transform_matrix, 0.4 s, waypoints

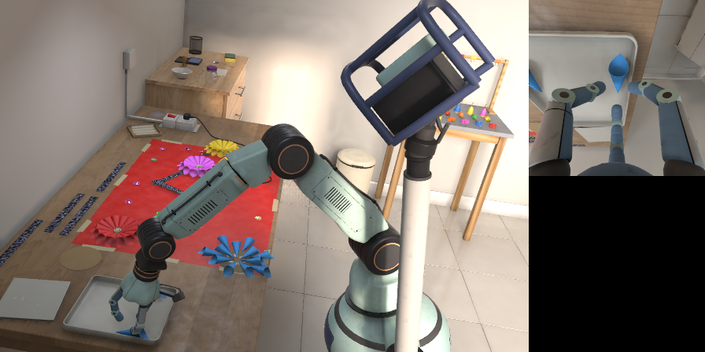R 533 201 802, 21 1 -98, 47 88 11, 38, tips 0 -27 147, 24 13 147, -23 13 147. Base. Camera 218 1137 1722, 4 -89 -45, -99 -11 13
matrix: -0.857 0.470 0.211 0.533 0.481 0.876 0.006 0.201 -0.182 0.107 -0.977 0.802; gripper: 0.038; thumb: 0.000 -0.027 0.147; index: 0.024 0.013 0.147; middle: -0.023 0.013 0.147
base: 0.000 0.000 0.000

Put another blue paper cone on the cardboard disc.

matrix: -0.873 0.440 0.210 0.531 0.453 0.891 0.013 0.189 -0.182 0.106 -0.978 0.784; middle: -0.023 0.014 0.147
